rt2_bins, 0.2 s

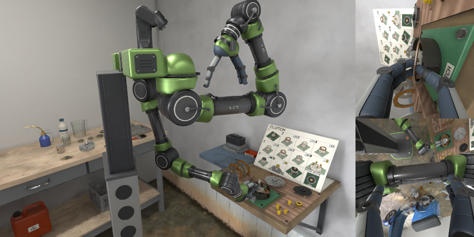R 261 -220 1487, 0 0 -100, 100 0 0, 126, tips 0 -75 146, 12 74 147, -12 74 147. L 541 -77 898, 94 27 -22, -22 -5 -98, 0, tips 0 8 144, 12 -7 146, -12 -7 145. Base. Camera -168 -888 1576, 33 90 -27, 93 -35 -4

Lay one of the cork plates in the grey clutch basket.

0 128 128 128 128 128 128 0 128 128 128 128 128 128 128 128 128 129 128 127 124 139 128 253 128 136 131 128 121 131 128 121 131 128 128 128
